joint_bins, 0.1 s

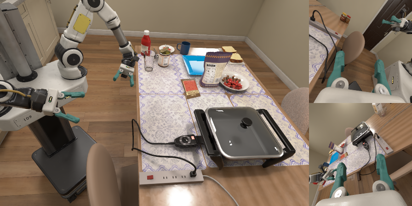R joints -9 -12 0 138 -75 -38 -102, 429 -3 347, 63 70 -34, 60 -71 -37, 72. L joints 80 27 19 132 -121 -85 -136, 316 292 223, 59 -79 -16, -72 -60 34, 72. Torso joints 612. Camera 834 -165 773, -40 58 -71, 76 64 9

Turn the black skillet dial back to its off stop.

128 128 128 128 128 128 128 255 124 128 130 126 134 136 131 255 128
